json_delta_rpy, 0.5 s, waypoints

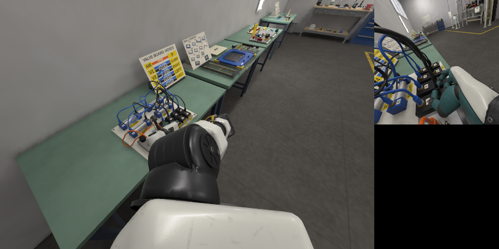R 157 -612 67, 36 -75 -56, -90 -43 0, 2, tips 22 35 104, 20 59 108, 7 45 63, -10 43 56, -22 41 51. Base. Head -85 49. Camera -4 -83 679, 6 -65 -76, -100 -9 0

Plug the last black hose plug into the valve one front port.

{"arm": {"position": {"x": -7.3, "y": 12.8, "z": 10.7}, "rotation": {"roll": -0.1, "pitch": -0.1, "yaw": -0.1}, "grip": 0.13, "thumb": {"thumb_x": -4.5, "thumb_y": -6.5, "thumb_z": 2.0}, "index": {"index_x": -2.4, "index_y": 8.8, "index_z": -1.6}, "middle": {"middle_x": 0.0, "middle_y": -1.0, "middle_z": 9.2}, "ring": {"ring_x": 0.0, "ring_y": -1.4, "ring_z": 4.5}, "little": {"little_x": 1.1, "little_y": -3.3, "little_z": 5.9}}, "base": {"forward": -0.2, "left": 0.1, "turn_left": 0.0}}
